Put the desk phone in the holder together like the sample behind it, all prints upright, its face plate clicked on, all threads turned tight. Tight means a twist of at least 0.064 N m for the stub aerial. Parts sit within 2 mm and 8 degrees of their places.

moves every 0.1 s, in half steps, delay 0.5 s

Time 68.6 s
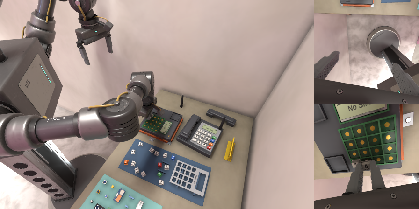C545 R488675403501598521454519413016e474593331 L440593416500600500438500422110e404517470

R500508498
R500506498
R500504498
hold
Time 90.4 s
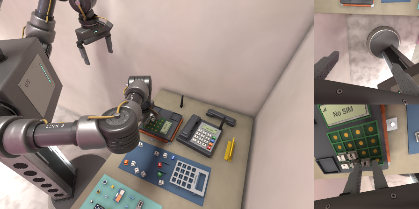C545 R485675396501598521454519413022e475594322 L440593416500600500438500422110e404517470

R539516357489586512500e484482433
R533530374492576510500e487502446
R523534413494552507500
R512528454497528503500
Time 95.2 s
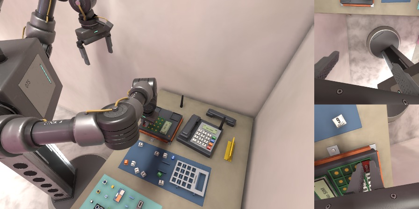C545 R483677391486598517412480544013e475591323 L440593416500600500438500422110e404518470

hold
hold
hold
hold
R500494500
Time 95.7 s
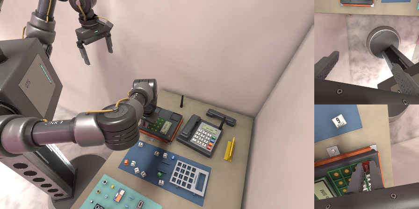C545 R483678391485597517412479544013e475591323 L440593416500600500438500422110e403518470

R500488500
R499482496
R497484487498496498503
R489490455491486492500
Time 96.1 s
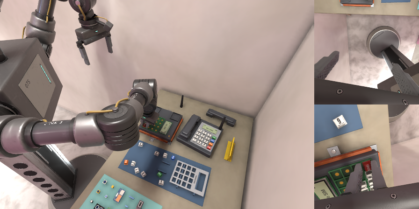C545 R483677390486597517412479544019e475591323 L440593416500600500438500422110e404518470

R482502422483474484500
R479516399480468479500
R479530399480468479500e497486456
R485534425487478485500
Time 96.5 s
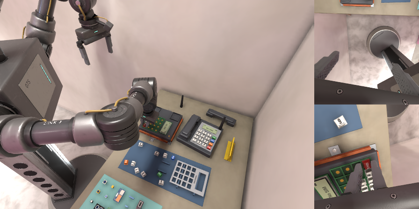C545 R483676390486597517412479544019e475590322 L440593416500600500438500422110e404518470

R492528461491488492500
R496516489497496497500
hold
hold
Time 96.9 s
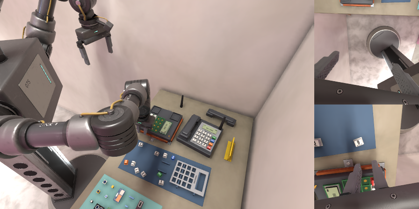C545 R480676375495600505405493530022e474586316 L440593416500600500438500422110e404518470

R500500500
hold
R500508500
R502520500
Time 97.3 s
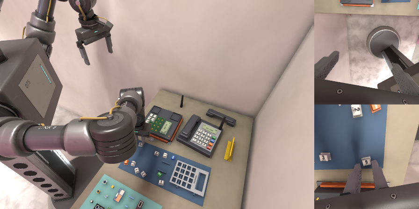C545 R478681368500600500402500522022e474587312 L440593416500600500438500422110e403518470

R500526500
R500524498
R500516498
R500508500
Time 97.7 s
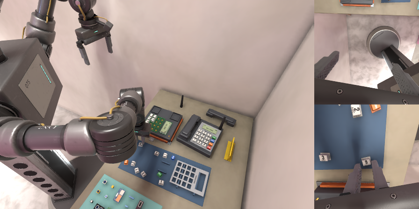C545 R478681368500600500402500522022e474587313 L440593416500600500438500422110e403518470

R500502502500500500492
hold
hold
hold
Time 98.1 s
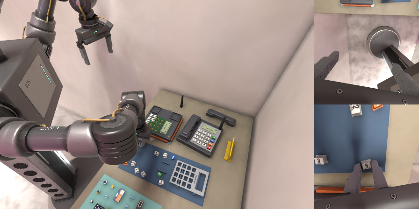C545 R478686367500600500402500522022e474590313 L440593416500600500438500422110e403518470

R500492498
R500480498
R501464504500494498500
R505448513501482496500
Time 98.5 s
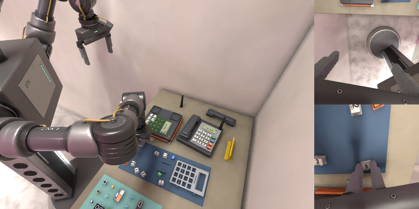C545 R478686368500600500402500522016e474591313 L440593416500600500438500422110e403518470

R514442530504456493500
R525450553506426489500e495452532
R534468569509402488500
R536484577511392488500
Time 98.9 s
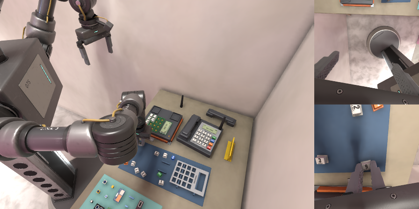C545 R479684367500600500402500522016e474590313 L440593416500600500438500422110e403518470

R535496577513390488500
R533500577514390491500e500498531
R527500565514408493500e500500531
R520502547511434496500e500502520
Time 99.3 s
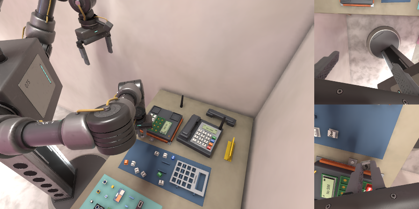C545 R482674374505600504401505487016e474582315 L440593416500600500438500422110e403518470

R509508524509464498500e500504508
R504514509504484499500e502510502
R500512500
hold
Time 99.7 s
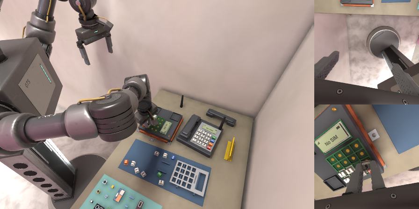C545 R489673390504599516436515425016e473580322 L440593416500600500438500422110e404517470

hold
hold
R500506500
R500510500
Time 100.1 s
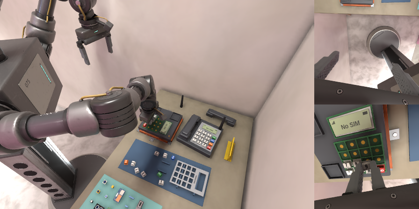C545 R491675394501598521455519413016e473581326 L440593416500600500438500422110e404517470

R500510498
R500506498
R500504498
R500504498
hold
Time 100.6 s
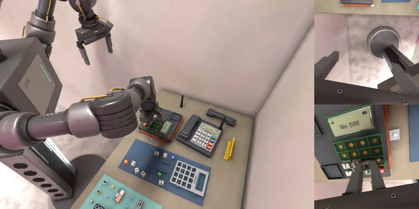C545 R491675394501598521455519413016e474582325 L440593416500600500438500422110e404517470

R500502498500502500506
hold
hold
hold
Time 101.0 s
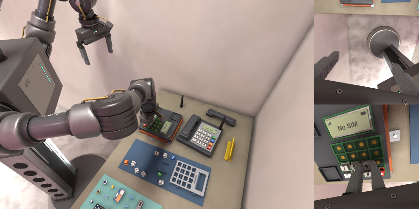C545 R491677394501598521455519413016e474583326 L440593416500600500438500422110e404517470

hold
hold
hold
R500492500
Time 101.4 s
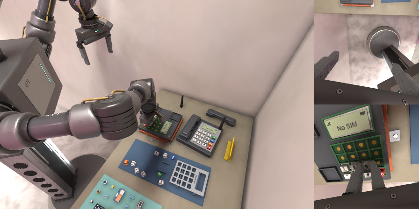C545 R491678394501598521454519413022e474583325 L440593416500600500438500422110e404517470

R500486500
R499482496
R497484487498504500497
R489490457496516501500
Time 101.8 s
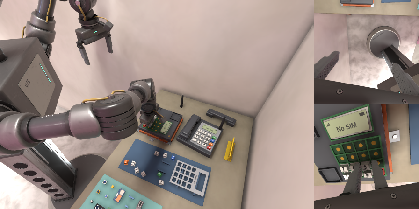C545 R491678394501598521454519413022e474583325 L440593416500600500438500422110e404517470

R482496424491530502500
R476500393489540504500
R473500380487546503500e492486414
R470500373487548503500e488486415
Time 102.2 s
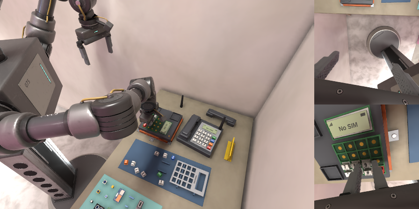C545 R491675393501598521454519413022e474582325 L440593416500600500438500422110e404517470

R468500374489548506500e483488410
R468500374488548508500e479494407
R467504376488548508500e476498411
R468518381488546508500e477508419
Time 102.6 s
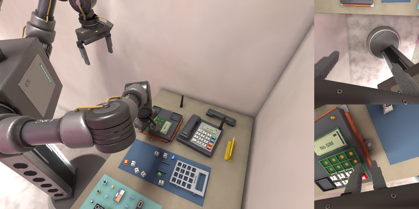C545 R487674378504599515437514424019e473580315 L440593416500600500438500422110e404517471

R472532394490540508500e478518430
R481534428494528507500
R492528463497514503500
R496516489
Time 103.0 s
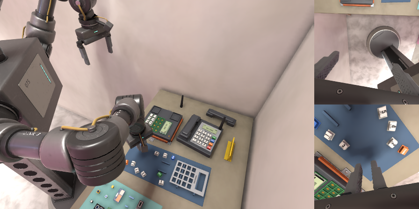C545 R481674353504600506415506448019e470578297 L440593416500600500438500422110e404518470

hold
hold
hold
hold
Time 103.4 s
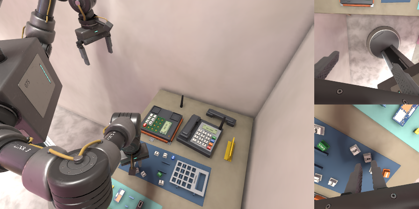C545 R476680335500600501405500470019e466581283 L440593415500600500438500422110e404517470

R502512500
R502524502
R500528502
R500522500
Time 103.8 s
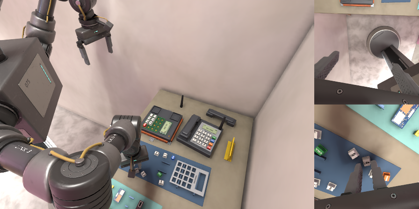C545 R476681334500600500404500470019e466582282 L440593416500600500438500422110e404517470

hold
R498504500500500500492
hold
hold
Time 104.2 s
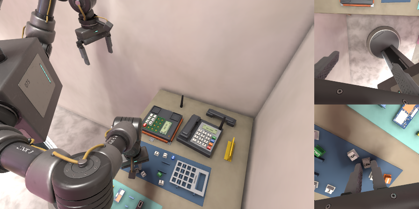C545 R476684334500600500405500470019e466584282 L440593416500600500438500422110e404517470

hold
R500498500
R500488500
R502472502
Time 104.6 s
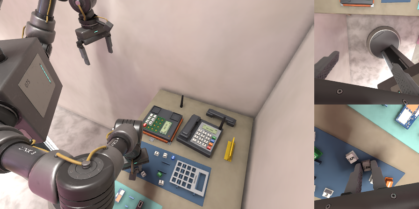C545 R476686334500600500405500470018e466586283 L440593416500600500438500422110e404517470

R506454511498488498500
R511444527498472498500
R524446558501442494500e510454547
R534458587502416492500e518458569
R541478603502400490500e522474587
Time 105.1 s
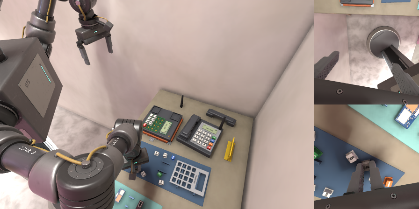C545 R476686334500600500405500470013e466586283 L440593416500600500438500422110e404517470

R542492609504394491500e521488584
R542498609506394493500
R542500609508392493500
R540500609510392494500
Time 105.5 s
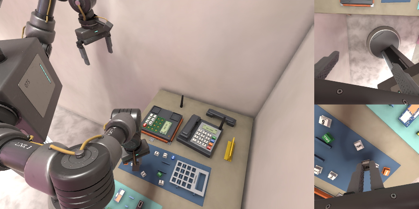C545 R478676339502600500412502453013e467579286 L440593415500600500438500422110e404517470

R540500609511392496500e507502581
R539498611513392499500e503500591
R538498608513392499500e498502602
R536500606512394501500e493510617
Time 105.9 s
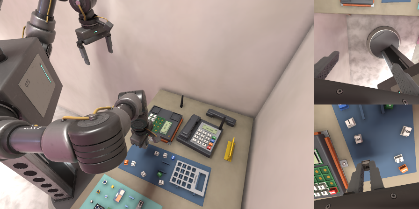C545 R486673360506600505462507408013e471575303 L440593416500600500438500422110e404517470

R534500597510398502500
R525502575508424502500
R517504547506452501500e490528565
R508510520504476501500
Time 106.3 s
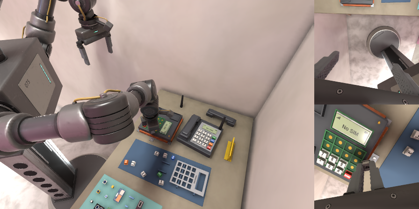C545 R494673381500599515533514407013e472576320 L440593416500600500438500422110e404517470

R503514505
R500512498
R500504498500502498500
hold
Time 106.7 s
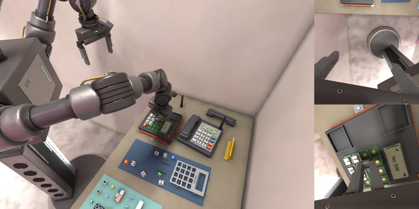C545 R500673399488598517580520443013e470578343 L440593416500600500438500422110e404517470

hold
hold
R500504500
R500508500
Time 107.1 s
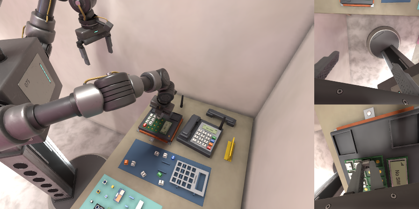C545 R502675403485597517588521457013e470582348 L440593415500600500438500422110e404517471

R500510500
R500508500
R498506498
hold
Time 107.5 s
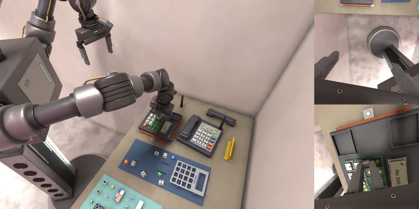C545 R502675403486597518588521456013e470582347 L440593416500600500438500422110e404517471

R501502496
R500500498500500500506
hold
hold
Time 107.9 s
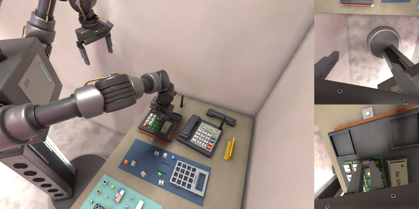C545 R502677403486597518587521456013e470583347 L440593416500600500438500422110e404517471

hold
R500500500
hold
hold
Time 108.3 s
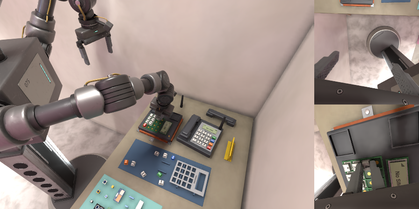C545 R502677402486597518587521456019e470583347 L440593416500600500438500422110e404517471

R500494502
R500486500
R498482498500502500500
R490484488498506500503
R472492459494524499500
R453496424493544496500
R433498393491560494500
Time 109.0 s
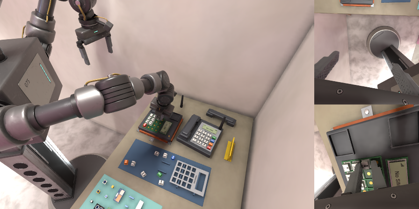C545 R502677402486597517587521456019e470583347 L440593416500600500438500422110e404517471

R423498381489566494500e506480366
R416498376486570497500e497480381
R414500375486572499500e491484392
R414500375485572501500e488492405
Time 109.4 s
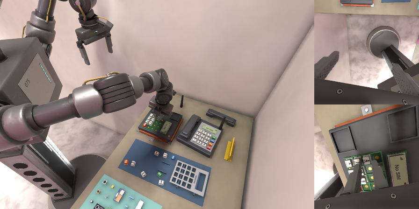C545 R500674400487598517585519451022e471580342 L440593416500600500438500422110e404517471

R416504376485570503500e484494411
R419518380487566505500e485504427
R425534392487560505500
R448536427491542504500
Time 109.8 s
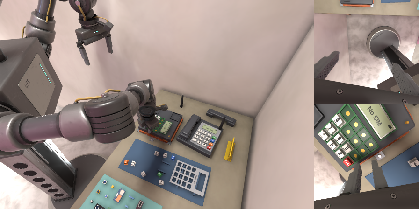C545 R488674381497599514562513422022e473576317 L440593415500600500437500422110e404517471

R473528463495522503500
R492516488
R498506498498502502500
hold
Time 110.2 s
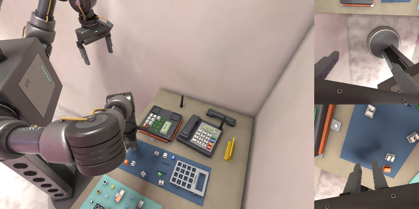C545 R472675357502600506519505402022e470575298 L440593416500600500438500422110e404518471

hold
hold
R500514500
R500526500
